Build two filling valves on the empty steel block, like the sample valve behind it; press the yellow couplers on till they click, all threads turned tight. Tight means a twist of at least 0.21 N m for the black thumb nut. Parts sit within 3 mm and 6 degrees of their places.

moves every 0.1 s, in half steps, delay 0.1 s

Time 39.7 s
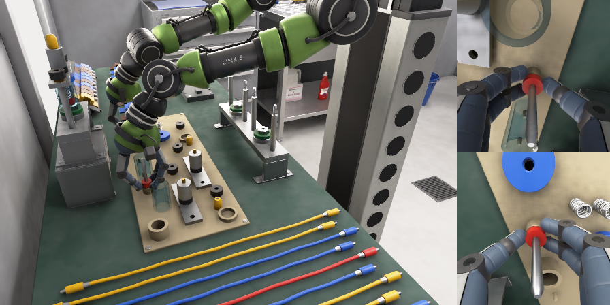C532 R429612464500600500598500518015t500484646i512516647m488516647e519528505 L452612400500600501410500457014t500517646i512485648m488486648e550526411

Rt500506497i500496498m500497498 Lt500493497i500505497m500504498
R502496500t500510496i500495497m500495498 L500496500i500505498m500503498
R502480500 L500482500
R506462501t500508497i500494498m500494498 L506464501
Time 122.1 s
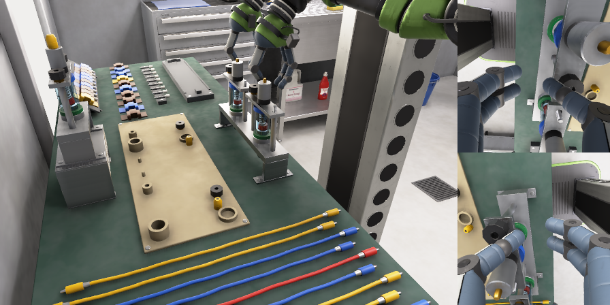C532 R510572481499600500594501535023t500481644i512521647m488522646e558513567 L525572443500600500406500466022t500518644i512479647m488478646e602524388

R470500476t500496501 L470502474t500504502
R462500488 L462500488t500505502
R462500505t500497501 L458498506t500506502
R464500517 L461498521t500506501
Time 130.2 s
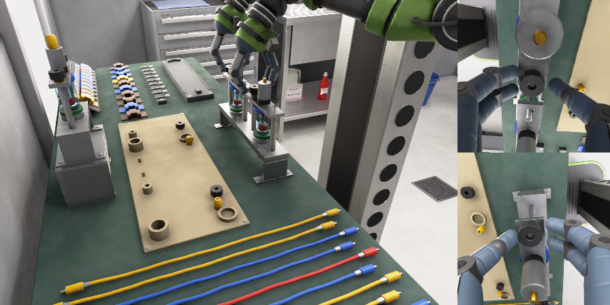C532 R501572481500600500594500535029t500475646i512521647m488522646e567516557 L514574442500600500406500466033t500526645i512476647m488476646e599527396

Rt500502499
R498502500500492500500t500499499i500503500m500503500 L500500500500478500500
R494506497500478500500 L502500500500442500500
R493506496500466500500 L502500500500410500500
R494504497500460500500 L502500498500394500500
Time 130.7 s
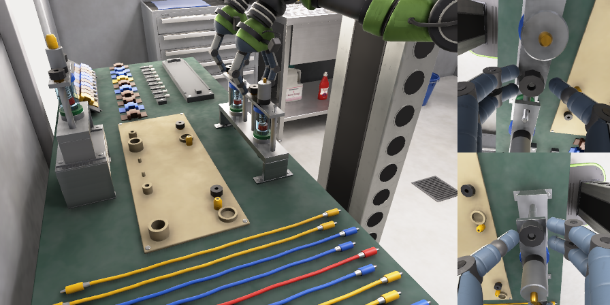C532 R501573481500600500592500539031t500475645i512523647m488524646e568516556 L514574442500600500412500453033t500526645i512476647m488476646e597527397

R496500499500466500500t500504500i500495500m500495500 L500498498498408500500t500495500i500506500m500505500
Rm500495500 L500498500498444500500
Ri500495500m500495500 L500500500t500495500i500506500m500505500
Rt500504501i500495500m500495500 Lt500495500i500506500m500505500
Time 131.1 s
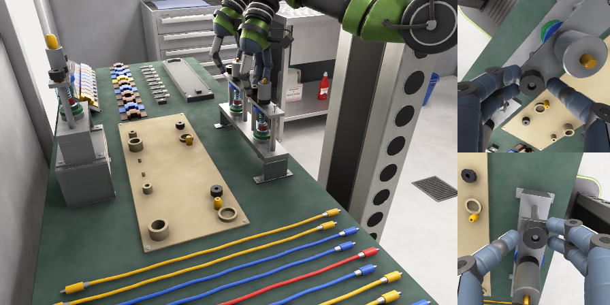C532 R500574480500600500582500557027t500477645i512521647m488521647e573516553 L514574442500600500449500414026t500522645i512479647m488479647e589530403

Rt500504501i500495500m500495500 Lt500495500i500501500m500505500
Rt500504500i500495500m500501500 Lt500495500m500505500
R500500498t500501500i500499500m500499500 Lt500494497i500507497m500505498
Rt500513494i500489496m500489496 Lt500482491i500517493m500514494
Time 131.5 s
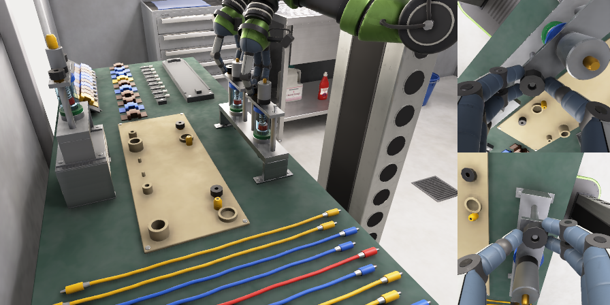C532 R500573480500600500582500558021t500480646i512517647m488519647e573515553 L514574442500600500451500413020t500519646i512481647m488482647e589530403

Rt500523489i500481492m500480492 Lt500476487i500522491m500519491
Rt500521490i500482492m500482493 Lt500477489
R502498498500516500500t500523489i500480491m500481492 L502498500500526500500m500518493
R502498500500550500500t500524488i500479491m500480492 L502498500500570500500
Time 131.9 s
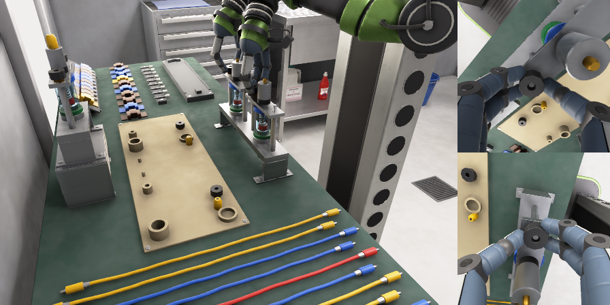C532 R500574480500600500582500557017t500483644i512516647m488517646e573516553 L514574442500600500451500413016t500517644i512483646m488484646e589530403

R502498500500580500500t500526487i500478490m500478491 L502498500500610500500
R502498500500596502500t500529484i500475488m500476489 L502498500502632500500t500475487i500522490m500520491
R502498500500600502500t500531482i500474487m500475488 L502498500502634502500t500472485i500525489m500522490
R502498498502596502500 L502498500502630502500t500469482i500527487m500525488
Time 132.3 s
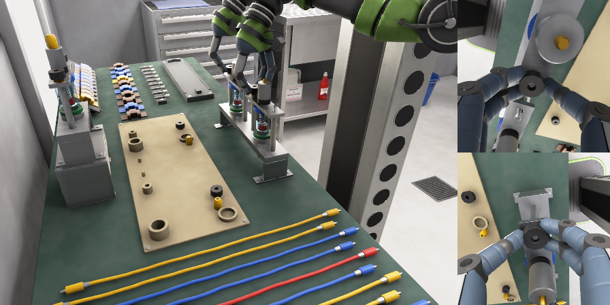C532 R500574481501600500598499522016t500483644i512516646m488516646e565517556 L514574442501600500412501452016t500517644i512483646m488484646e596528398

R502496498502588502500 L502498500501616504500
R502496498502560502500 L500496500501578504500
L500496498501540504500
hold
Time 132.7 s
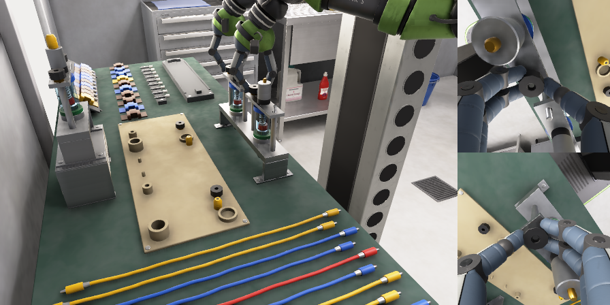C532 R500574481500600500595500470015t500484644i512516646m488516646e557522551 L514574442501600500402501520015t500516644i512484646m488484646e606525396

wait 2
Rt500524488i500480491m500481492 Lt500477488i500521491m500519492
Rt500508497i500493498m500493498 Lt500492497i500508498m500507498
Rt500499500i500501500m500501500 Lt500501500i500499500m500499500
Rt500498500i500502500m500502500 L500498498500500500500t500502500i500498500m500498500
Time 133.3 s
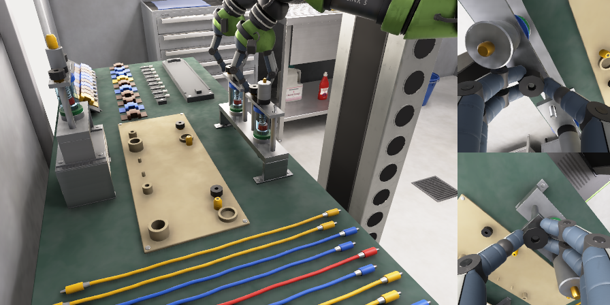C532 R500574481500600501594500467016t500483644i512516646m488516646e556522551 L514574442500600500403500525016t500517644i512483646m488484646e607525397

R500498498t500498500i500503500m500503500 L500498498t500503500i500497500m500497500
Rt500497500i500504500m500504500 Lt500503500i500497500m500496500
Rt500495500i500507500m500506500 Lt500506501i500495500m500494500
Rt500495500i500507500 Lt500504501m500494500
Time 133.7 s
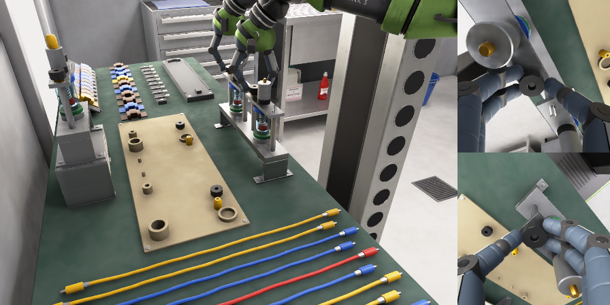C532 R500573480500600501594501467025t500479645i512520647m488520646e556522551 L514574442500600500403500525025t500521645i512479647m488479646e606525397

Ri500504500 Lt500503501m500496500
Ri500501500 Lt500502500m500499500
R502500500500494500500t500500501 L502500500500494500500
R502500500500460500500 L502500500500460500500t500501500
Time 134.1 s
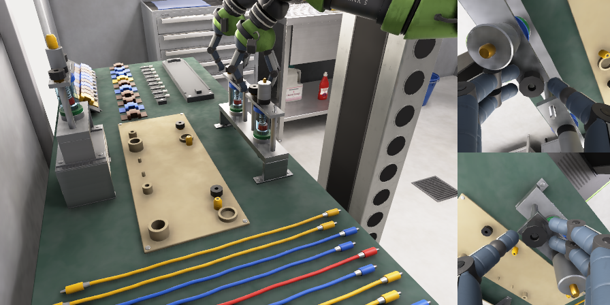C532 R500573480500600501594501467033t500474645i512525647m488524646e556522551 L514574442500600500403500525032t500525645i512476647m488475647e606525397

R502500500500420498500 L502500500500420498500
R500500500500396498500 L500500500500396500500
R500500500498392500500 L498498500500392502500
R500498500498398502500t500503500i500498500m500498500 L500498500500396502500t500498500i500503500m500502500
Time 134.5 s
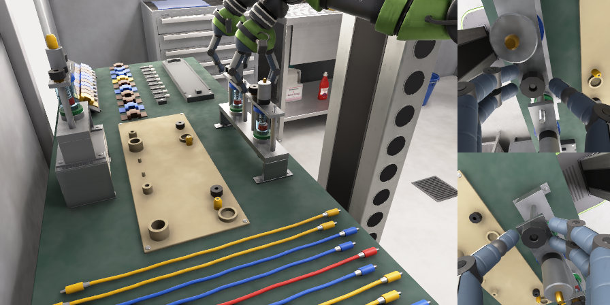C532 R500574480501600501600499505033t500475646i512525647m488524646e561519554 L514574442501600500401501487033t500526645i512476647m488475646e602526396

R500498500498426502500t500506500i500495500m500496500 L500498500500424500500t500495500i500505500m500505500
R498498498498460502500 L500498500498460500500i500505500
Rt500506500i500495500m500496500 Lt500495500i500505500m500505500
Rt500506500i500495500m500496500 Lt500495500i500505500m500505500
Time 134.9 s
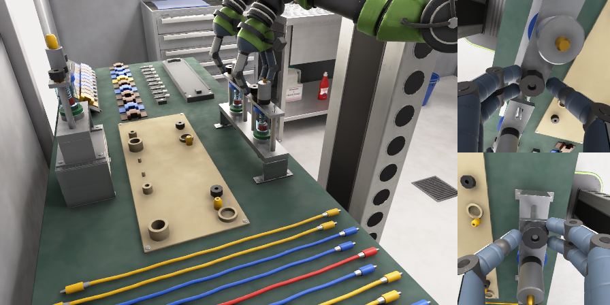C532 R500574480500600501586500551025t500479646i512521647m488521646e571516554 L514574442500600500419500442026t500522645i512479647m488479646e595528398

Rt500506500i500495500m500496500 L500500500500500500500t500495500i500506500m500505500
Rt500504498i500497499m500498499 Lt500498500i500501500m500501500
R502500500t500517492i500487495m500488496 Lt500490496i500509496m500508497
Rt500529484i500478490m500479491 Lt500478489i500519492m500517493
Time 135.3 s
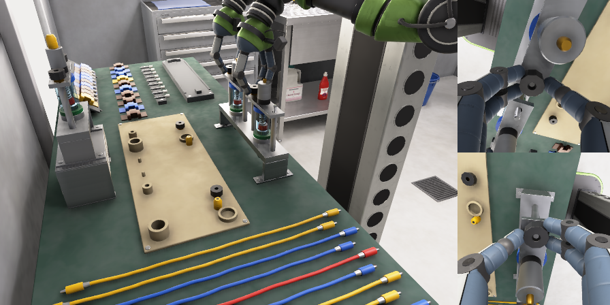C532 R500574480500600500585500552019t500483646i512518647m488518646e572516554 L514574442500600500419500441019t500518646i512482647m488482647e595528399

Rt500534479i500473487m500475488 Lt500476488i500520491m500519492
R502498500500502500500t500533480m500476489 L502498500500502500500i500520492
R504498501500526500500t500532481 L502498500500526500500t500477489i500521491m500519492
R504498503500558500500 L502498500500558500500
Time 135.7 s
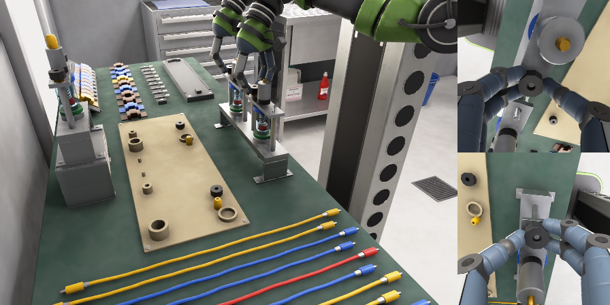C532 R500574480500600500586500551016t500485644i512518646m488517645e572516554 L514574442500600500419500442016t500516644i512483646m488483646e595528398

R504498503500584500500 L502498500500584500500t500475487i500523490m500521491
R504496501500596502500 L502498500500594502500t500472485i500525489m500523490
R504496501502598502500 L502498500502598502500t500469482i500528487m500525488
R504496501502596502500 L502498500502596502500
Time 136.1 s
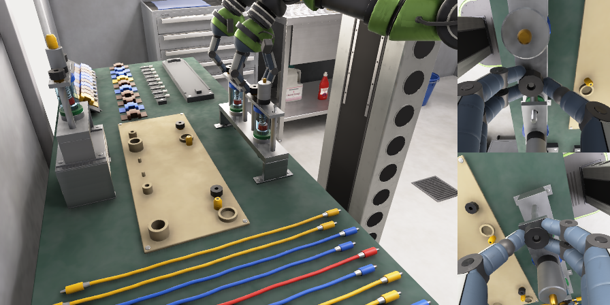C532 R499574481501600500600499505015t500485644i512517646m488517645e563518555 L514574442501600500401501486015t500516644i512483646m488484646e600526396

R504496499502572502500 L502498500502572502500
L502498498i500529486
R503496496500516500500
hold
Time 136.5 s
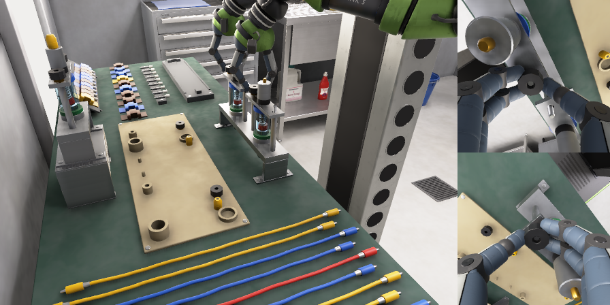C532 R499574481500600501595501469015t500485644i512516646m488518646e557522551 L514574443500600500403500523016t500516644i512481647m488485646e606525397

Ri500476489m500475489
Rt500528485i500479491m500478491 L501498494500504502500t500473486i500527488m500520491
Rt500512495i500491497m500490497 Lt500488495i500512496m500508497
Rt500499500i500501500m500501500 L503496494500504500500t500501500i500499500m500499500
R503494494t500498500i500502500m500502500 Lt500502500i500499500m500498500
